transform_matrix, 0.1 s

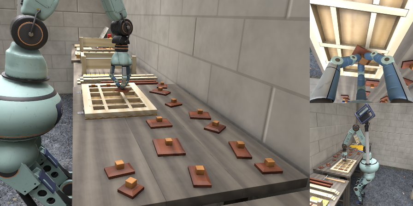R 324 61 88, -2 -9 -100, 92 -40 2, 13, tips 0 -10 144, 15 8 145, -15 8 145. Base. Camera 129 -1072 388, 29 90 -32, 96 -29 4
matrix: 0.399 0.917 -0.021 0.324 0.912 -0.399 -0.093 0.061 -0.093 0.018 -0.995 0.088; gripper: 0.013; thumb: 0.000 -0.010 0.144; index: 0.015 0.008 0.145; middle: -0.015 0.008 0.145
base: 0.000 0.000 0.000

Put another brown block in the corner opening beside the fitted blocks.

matrix: 0.309 0.951 -0.019 0.337 0.947 -0.310 -0.090 0.113 -0.092 0.010 -0.996 0.088; gripper: 0.000; thumb: 0.000 -0.006 0.142; index: -0.006 0.004 0.134; middle: 0.007 0.004 0.133
